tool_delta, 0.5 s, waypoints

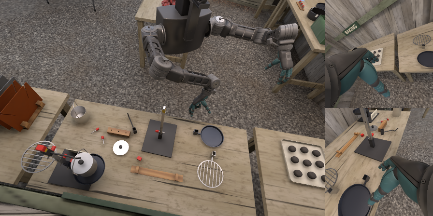R 314 925 557, 30 78 -55, -93 37 2, 96, tips 15 -12 123, 24 105 124, 6 106 126, -10 40 66. L 672 645 658, 0 100 0, -33 0 94, 96, tips 15 12 123, 21 -106 124, 4 -106 125, -13 -107 122. Base. Camera 1063, 6 84 54, 100 -7 0

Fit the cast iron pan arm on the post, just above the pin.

R531505501493532515500t500500500i499500500m500499500r500500500 L500500500 B500500500
